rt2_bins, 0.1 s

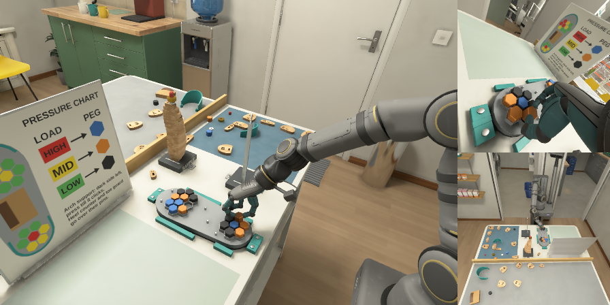R 487 -26 43, -2 14 -99, 86 50 5, 9, tips 14 24 91, 15 53 92, 5 38 53. Base. Camera 301 436 596, 36 -73 -58, -87 -48 7

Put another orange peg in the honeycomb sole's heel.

0 128 127 128 128 128 128 255 128 128 128 128 128 128 128 128 128 128 128 128
